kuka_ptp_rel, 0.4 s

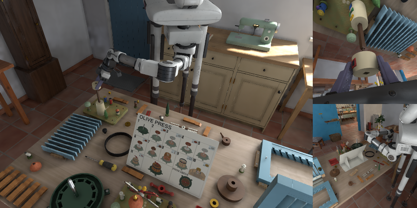R joints 23 105 88 117 107 69 112, 318 -552 252, 10 -56 -82, 98 19 -1, 49. Torso joints 684. Base. Camera 1385 -336 972, -76 11 -64, 13 99 2

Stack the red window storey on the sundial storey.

PTP_REL {A1 0.49, A2 -1.52, A3 2.76, A4 0.42, A5 3.21, A6 -1.06, A7 -1.88}
GRIP(43.8)
